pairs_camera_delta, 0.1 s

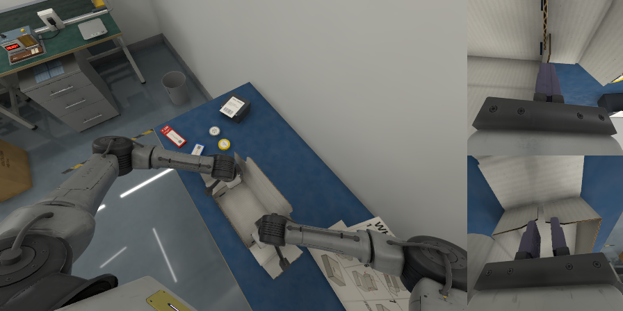R 110 286 679, -1 43 90, -81 52 -26, 20. L -1 96 771, 19 32 93, -49 -79 37, 0. Base. Camera 819, 0 -43 -90

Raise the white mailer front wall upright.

R: position x=+7 y=+2 z=+10 rotation rx=+0.0 ry=+0.2 rz=-0.7 grip=+1 | L: position x=+1 y=+5 z=+5 rotation rx=-0.2 ry=+0.0 rz=+0.1 | base forward=+0 left=+0 turn_left=+0.0
